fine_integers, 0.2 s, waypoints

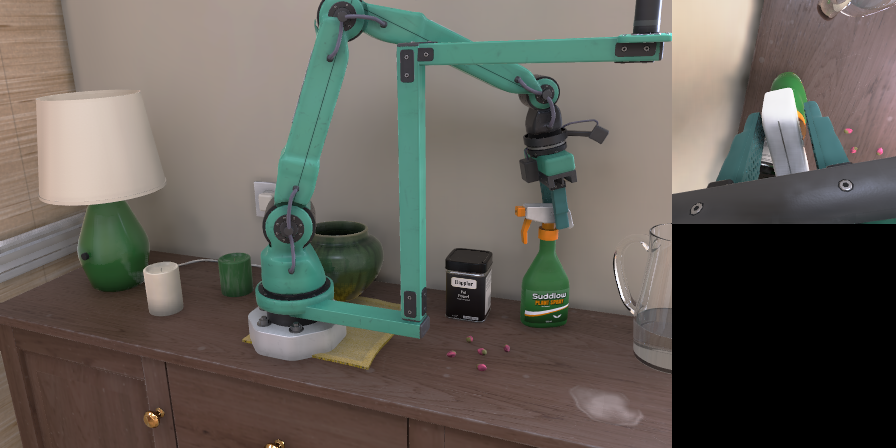R 212 -408 999, 9 -17 -98, -89 -46 0, 36. Camera -885 -524 1332, 86 42 -30, 43 -90 -5
21162,-40774,99882,25903,-15728,2520,3590

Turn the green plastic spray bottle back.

21069,-40505,99804,26786,-16258,106,3590
